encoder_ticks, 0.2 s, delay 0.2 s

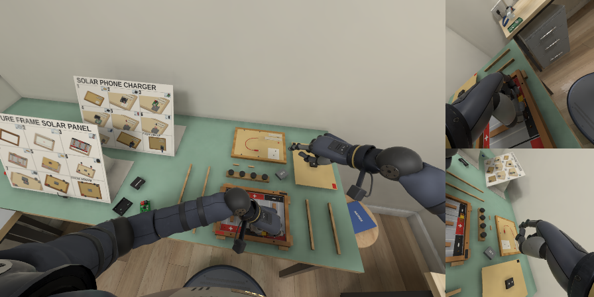R joints 19 66 -32 121 66 -38 -17, 493 -229 190, 33 8 -94, 57 78 27, 0, tips 32 78 94, 29 109 121, 5 40 64, -10 37 59, -22 38 54. L joints 25 13 -69 101 43 -63 -25, 303 -114 9, 0 -1 -100, 5 100 -1, 10, tips 18 -29 106, 18 -65 107, 7 -43 74, -10 -40 66, -21 -40 59. Torso joints 793. Base. Camera 125 8 678, 62 6 -79, 10 -99 0
2263,2801,1689,3420,2804,1611,1860,0,32,78,94,29,109,121,5,40,64,-10,37,59,-22,38,54,2327,2194,1265,3198,2533,1329,1761,10,18,-29,106,18,-65,107,7,-43,74,-10,-40,66,-21,-40,59,793,0,0,2048

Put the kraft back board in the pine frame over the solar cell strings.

2263,2801,1689,3420,2804,1611,1860,74,19,-1,126,23,106,124,6,91,125,-10,39,63,-21,38,57,2327,2194,1265,3198,2533,1329,1761,10,18,-28,106,18,-65,107,7,-44,73,-10,-40,65,-21,-39,59,793,0,0,2048
